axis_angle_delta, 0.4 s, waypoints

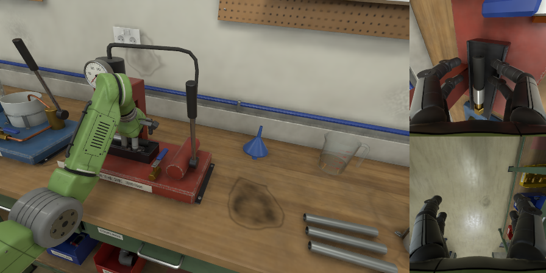R 626 113 959, 0 0 -100, 0 100 0, 126, tips 18 -74 147, 18 74 147, -18 74 147, -18 -74 147. L 111 749 979, -5 49 -87, 0 -87 -49, 52, tips 19 30 145, 18 -38 146, -18 -37 147, -18 28 145. Camera 458 204 1379, -18 84 -51, 96 26 8

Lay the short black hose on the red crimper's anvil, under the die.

right position: 0.0 0.1 0.0
left position: 0.1 -0.1 -0.6; rotation: -0.95 -0.28 0.11 0.4; gripper: 7.8; thumb: 0.0 2.5 0.0; index: 0.0 -0.2 0.0; middle: 0.0 -0.3 0.0; ring: 0.0 3.2 -0.1
